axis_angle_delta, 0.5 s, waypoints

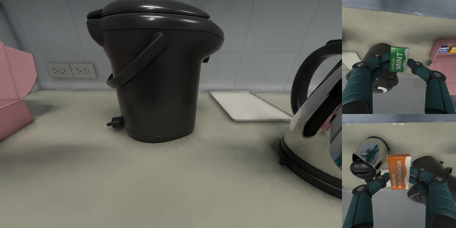R 328 -171 305, 32 1 -95, 0 100 1, 36, tips 0 -26 145, 12 28 146, -12 27 147. L 323 164 310, 32 0 -95, 0 100 0, 33, tips 0 25 145, 12 -25 146, -12 -26 146. Base. Head 0 27. Camera 199 0 215, 89 0 -46, 0 -100 0

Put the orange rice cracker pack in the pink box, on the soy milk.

right position: 0.0 0.0 0.0; gripper: 2.2; thumb: 0.0 1.3 -0.4; index: 0.0 -0.9 -0.2; middle: 0.0 -1.4 -0.4
left position: 0.0 0.0 0.0; gripper: 1.8; thumb: 0.0 -1.1 -0.3; index: 0.0 0.8 -0.2; middle: 0.0 0.9 -0.2
base: 0.2 6.9 1.3
